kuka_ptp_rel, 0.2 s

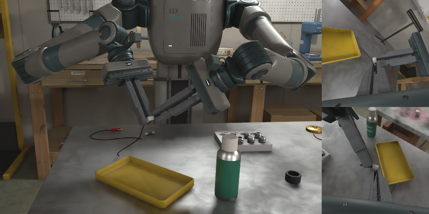R joints 52 49 -51 125 -128 76 34, 632 -183 108, 56 33 -76, 50 -87 -1, 8. L joints 65 9 -56 68 -77 77 3, 643 -147 123, -27 -78 -57, -58 -34 74, 9. Torso joints 712. Camera 1434 -209 379, -96 8 -29, 8 100 1

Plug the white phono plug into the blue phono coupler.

R: PTP_REL {A1 0.00, A2 -0.10, A3 -0.04, A4 0.16, A5 -0.12, A6 0.15, A7 0.19}
R: GRIP(0.5)
L: PTP_REL {A1 0.09, A2 -0.23, A3 0.07, A4 -0.72, A5 0.33, A6 0.39, A7 -0.37}
L: GRIP(23.4)
